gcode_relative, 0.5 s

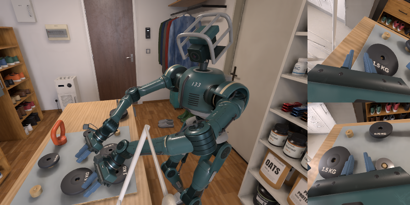R 715 -42 76, 81 10 -57, 11 -99 -3, 30. L 699 154 78, 81 4 -58, 7 -100 2, 30. Base. Camera 649 633 632, -41 -81 -42, -89 45 -1

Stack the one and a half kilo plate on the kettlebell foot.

T1 G91 G1 X21.9 Y13.9 Z-23.5
T2 G91 G1 X22.5 Y-7.4 Z-24.4 A0.2 B0.1 C0.0 S30.1
